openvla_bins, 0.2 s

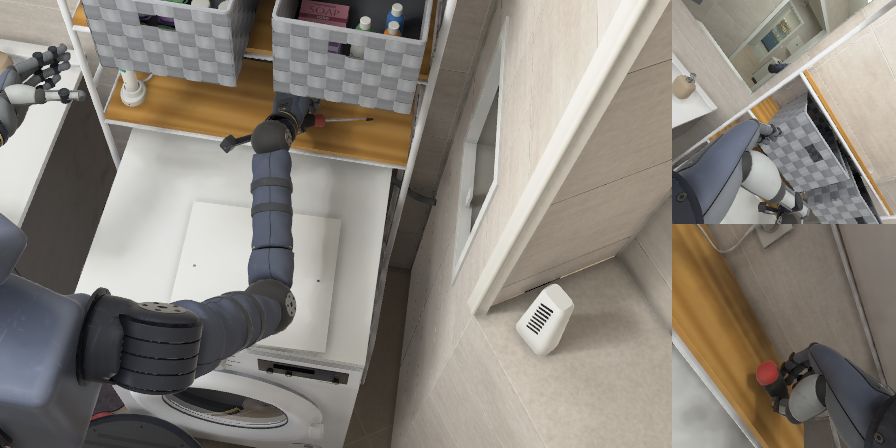R -74 -221 1604, 34 16 93, -8 -98 20, 25, tips 14 25 124, 21 67 126, 4 64 125, -12 60 122, -28 62 109. L -409 -230 1173, 90 -32 28, 43 68 -59, 96, tips 15 12 123, 21 -106 124, 4 -106 125, -13 -107 122, -28 -104 102. Camera 1442, 6 -49 -87

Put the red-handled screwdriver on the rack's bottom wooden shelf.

133 114 147 130 123 120 28 128 128 128 128 128 128 128 128 128 128 128 128 128 128 128 128 128 128 128 128 128 255 128 128 128 128 128 128 128 128 128 128 128 128 128 128 128
